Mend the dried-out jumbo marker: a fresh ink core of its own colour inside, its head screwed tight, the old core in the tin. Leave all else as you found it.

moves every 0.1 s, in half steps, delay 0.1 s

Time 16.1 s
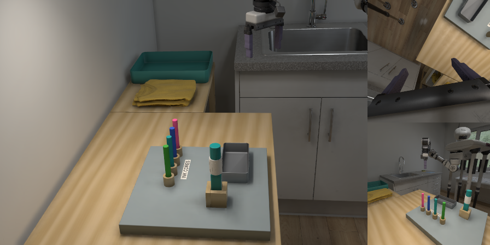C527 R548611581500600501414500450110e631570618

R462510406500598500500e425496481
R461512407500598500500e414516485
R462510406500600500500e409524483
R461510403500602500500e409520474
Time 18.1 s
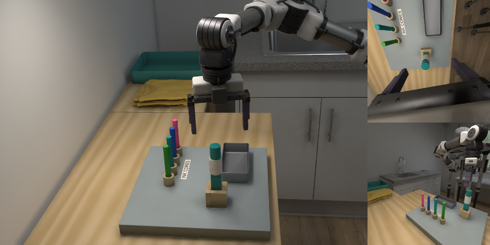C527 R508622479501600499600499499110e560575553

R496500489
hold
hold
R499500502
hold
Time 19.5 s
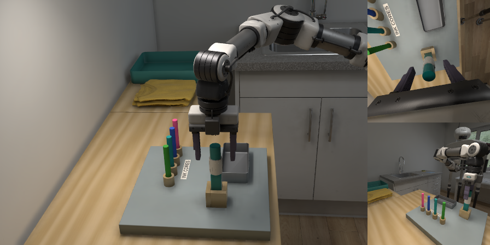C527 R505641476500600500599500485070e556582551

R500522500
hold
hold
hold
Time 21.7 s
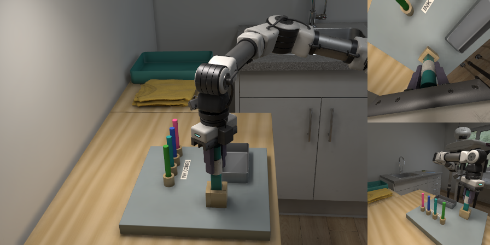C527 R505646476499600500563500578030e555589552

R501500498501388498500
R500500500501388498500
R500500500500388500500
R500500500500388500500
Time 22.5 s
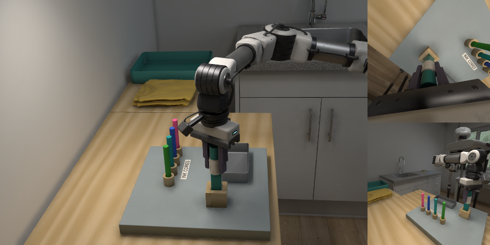C527 R505646476499600501416499554030e553595552

R500500500500390500500
R500500500500390500500
R500500500500388500500
R500500500501388498500
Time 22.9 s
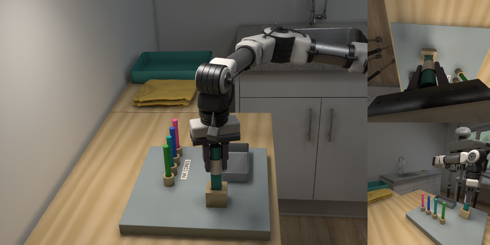C527 R505646476499600500403499475030e553597553

R500500500501388498500
R500500500500388500500
R500500500500388500500
R500500500500388500500
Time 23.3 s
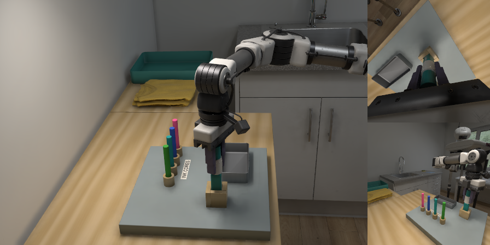C527 R505646476499600500454500411030e553598553

R500500500500388500500
R500502500500390500500
R500502500500394500500
R501500498500404500511
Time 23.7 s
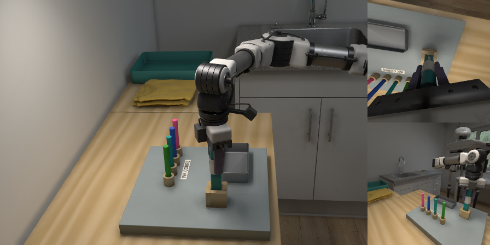C527 R505646476499600500535500406030e552600553

R501502498500442500500
R501502498500480500500
R500502500500496500500
hold
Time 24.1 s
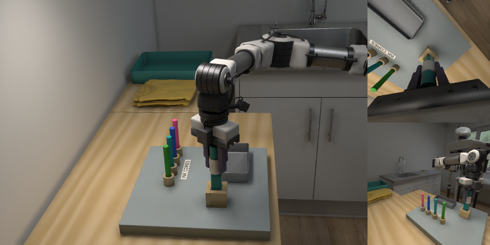C527 R505646476499600500573501431031e552600552

hold
hold
hold
R500500500500546500500
R500500500500592500500e500502500
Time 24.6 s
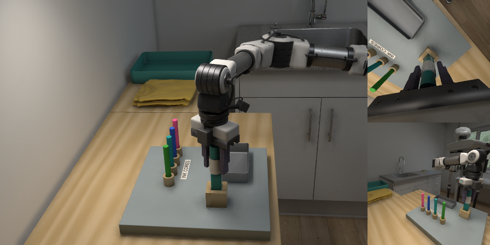C527 R505646476499600500573501431041e552601552

R500498500500610500500
R500500500500610500500
R500500500500612500500
R500500500500612500500
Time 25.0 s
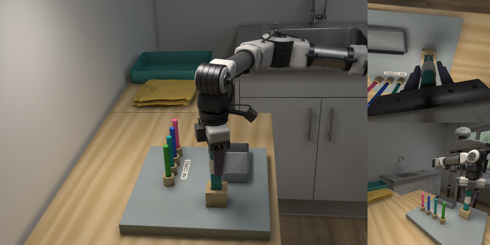C527 R505646476500600500507500400041e552600552

R498500499500612500500
R500500500500612500500
R500500500499610502500
R500500500501610503500
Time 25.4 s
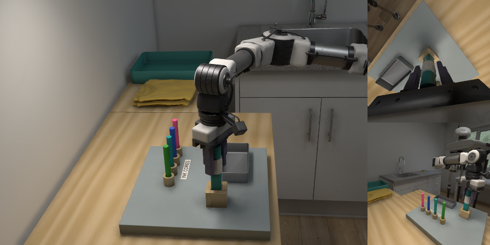C527 R505646476500600500430500428041e553598552

R500500500500612500500
R500498500500612500500
R500500500500612500500
R500500500500612500500
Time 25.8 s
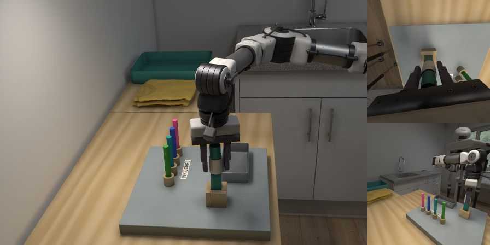C527 R505646476499600500400499503041e553596552

R500500500500612500500e502494501
R500500500500612500500
R500500500500610500500
R500500500502610501500
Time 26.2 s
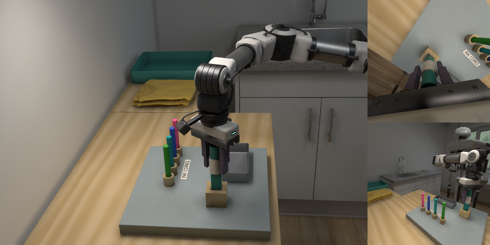C527 R505646476500600500436500577041e553594552

R500500500500612500500
R500500500499612502500
R499500502500610500500
R500498500500602500500
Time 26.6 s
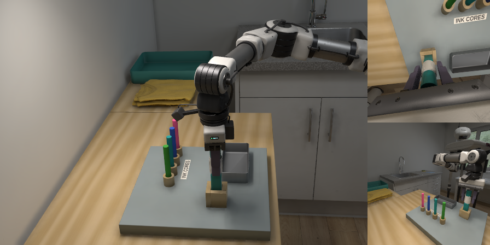C527 R505646476499600500514500599041e554591552

R500500500502564501500
R501500498500524500500
hold
R500500500500500500460
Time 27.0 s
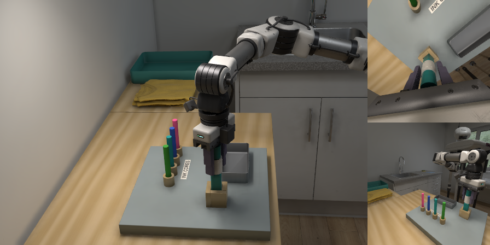C527 R505646476499600500559500581041e555589552

hold
hold
hold
R500500500500492500500
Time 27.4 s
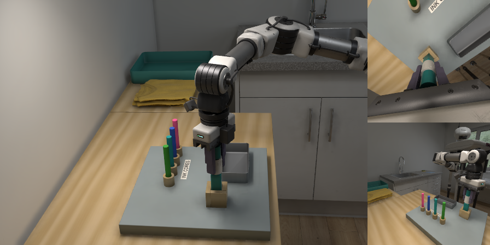C527 R505646476499600500559500581030e555589552

R500500500500454500500
R500500500500412500500
R500500500500394500500
R500500500500390500500
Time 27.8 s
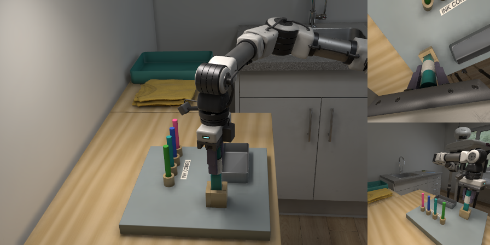C527 R505646476499600500529500596030e554590552

R500500500500388500500
R500500500500388500500
R500500500500388500500
R500500500500388500500
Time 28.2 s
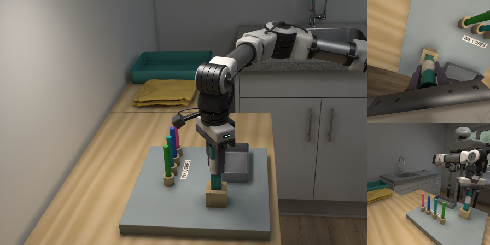C527 R505646476499600500449499586030e554593552

R500500500501388498500
R500500500501388498500
R500500500500388500500
R500500500498388499500
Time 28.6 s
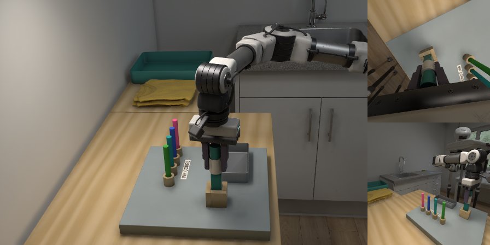C527 R505646476499600501402499520030e553595552

R501500498501390498500
R501500498500390500500
R501500498500388500500
R500500500499388497500
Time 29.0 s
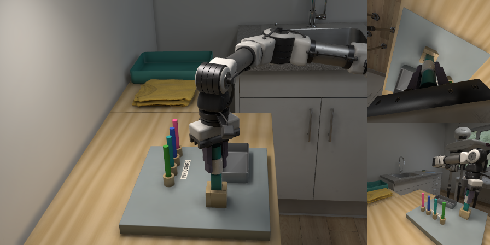C527 R505646476499600500419499441030e553597553

R500500500501388498500
R501500498500388500500
R501500498500388500500
R501500498499388497500
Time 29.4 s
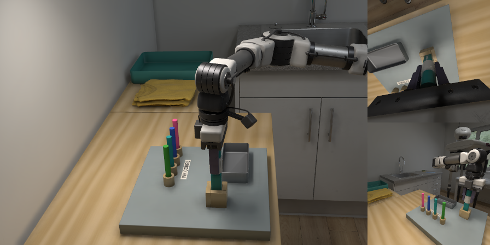C527 R505646476499600500490500400030e553599552

R500500500501390498500
R500500500500398500511
R502500501500436500500
R500500500498476499500
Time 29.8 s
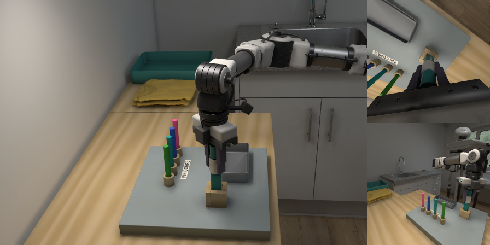C527 R505646476499600500565501424030e552600552

hold
R500500500
hold
hold
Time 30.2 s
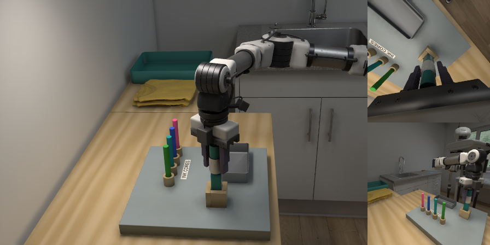C527 R505646476499600500573500431041e552600552

hold
R500500500502546501500e499504497
R500500500502592501500
R500500500500608500500
R500500500500610500500
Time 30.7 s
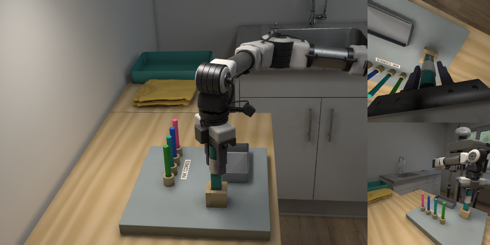C527 R505646476499600500537501407041e552601552

R500500500500612500500
R500500500500612500500
R499500502499612502500
R500500500499612502500
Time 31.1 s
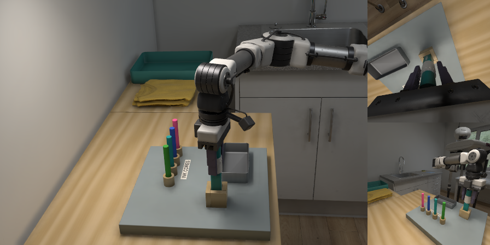C527 R505646476499600500456500410041e552599552

R500500500500612500500
R500500500500612500500
R500500500500612500500
R500500500500610500500
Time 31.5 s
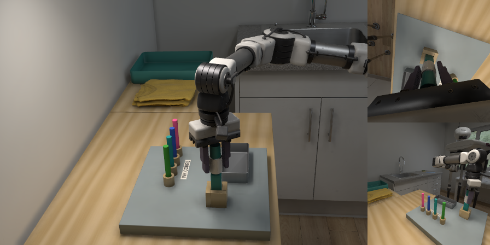C527 R505646476499600500404499473041e553597552

R500500500500610500500
R500500500499612502500
R500500500499612502500
R500500500500612500500e499498497
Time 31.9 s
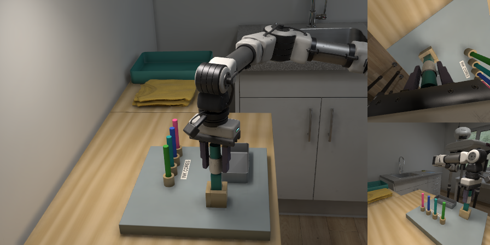C527 R505646476499600500415499553041e553595552

R500500500500612500500
R500500500500612500500
R500498500500610500500
R500500500500610500500
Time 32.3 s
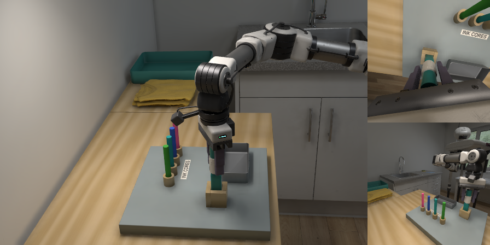C527 R505646476499600500483500598041e554593552

R500500500500610500500
R499500502500604500500
R500500500500564500500
R500500500500522500500
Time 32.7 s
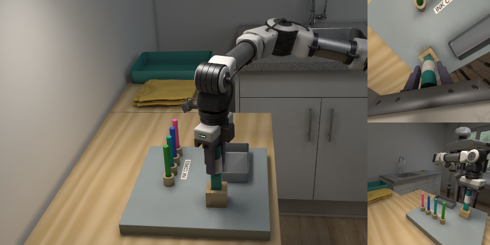C527 R505646476499600500556500583041e554591552

R500500500500504500500
R500500500500500500460
hold
hold
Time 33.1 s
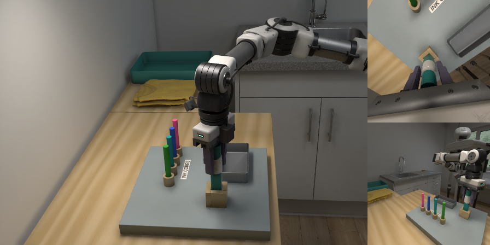C527 R505646476499600500559500581041e554590552

hold
hold
hold
R500500500500492500500
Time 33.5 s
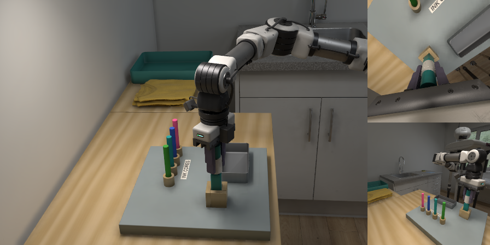C527 R505646476499600500559500581030e554590552

R500500500500454500500
R500500500500414500500
R500500500500394500500
R500500500500390500500
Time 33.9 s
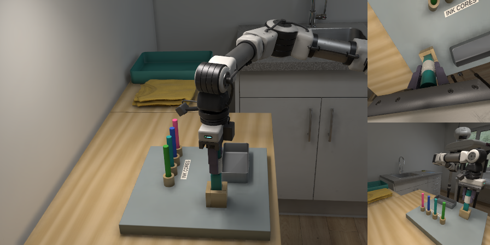C527 R505646476500600500519500598030e554591552

R500500500500388500500
R500500500500388500500
R500500500500388500500
R500500500500388500500
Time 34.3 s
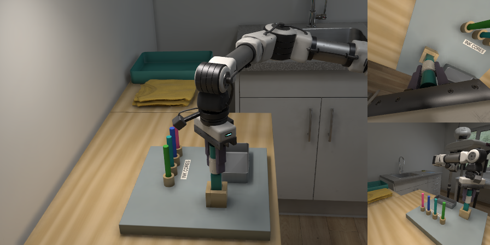C527 R505646476500600500440500580030e553594552

R500500500500388500500
R500500500500390500500
R500500500500390500500
R501500498500388500500
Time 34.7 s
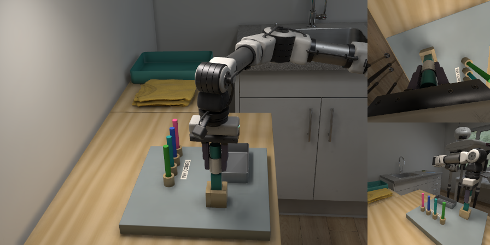C527 R505646476499600500400499510030e553596552

R501500498500388500500
R501500498500388500500
R501500498500388500500
R501500498499388497500
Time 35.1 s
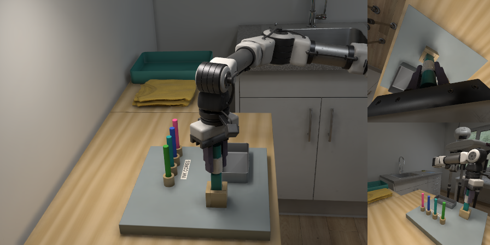C527 R505645476499600501426499433030e553598552

R500500500499388497500
R501500498498388499500
R501500498500388500500
R501500498501388498500
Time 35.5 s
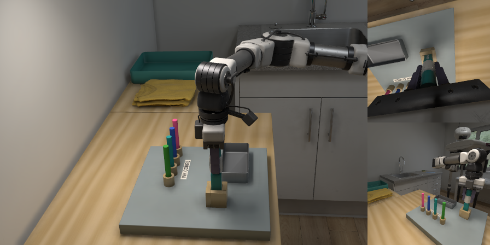C527 R505645476499600500501500400030e552599552

R501502498499390497500
R500502500498398499511
R502502501498436499500
R500502500501476498500
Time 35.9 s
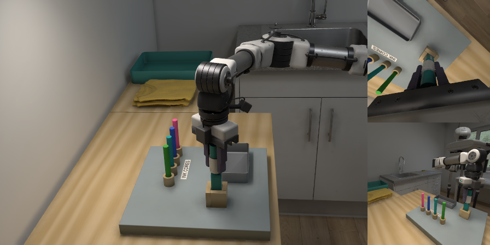C527 R505645476499600500570501428030e552600552

hold
hold
hold
hold
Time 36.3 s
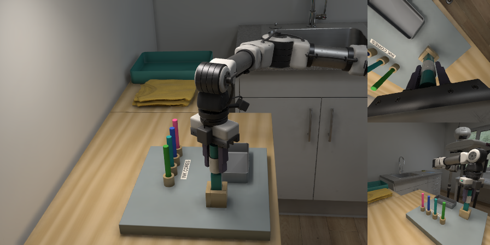C527 R505646476499600501573501432040e552600552

hold
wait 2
R500498500499546502500
R500498500499592502500
R500500500500610500500e500500500
